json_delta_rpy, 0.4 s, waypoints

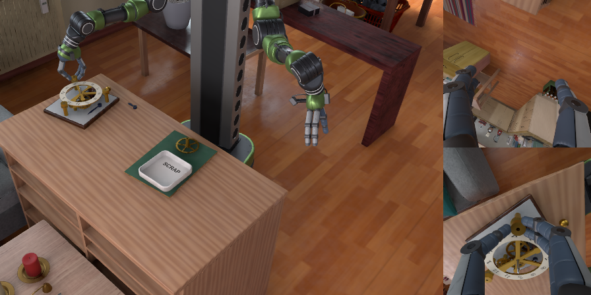R 479 -369 887, 0 0 -100, -85 52 0, 17, tips 0 -18 144, 12 15 146, -12 17 147. L 532 686 1057, 33 34 -88, -94 6 -33, 126, tips 0 75 145, 12 -74 147, -12 -74 147. Base. Camera 1766 920 2073, -68 -31 -67, -46 89 4

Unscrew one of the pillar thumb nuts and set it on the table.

{"right": {"position": {"x": -1.8, "y": -0.4, "z": -0.4}, "rotation": {"roll": -0.1, "pitch": -0.3, "yaw": -44.1}, "grip": 0.21, "thumb": {"thumb_x": 0.0, "thumb_y": -4.8, "thumb_z": 0.2}, "index": {"index_x": 0.0, "index_y": 4.8, "index_z": 0.0}, "middle": {"middle_x": 0.0, "middle_y": 5.3, "middle_z": 0.1}}, "left": {"position": {"x": -0.1, "y": 0.3, "z": -0.4}, "rotation": {"roll": -0.1, "pitch": 0.0, "yaw": 0.0}}}
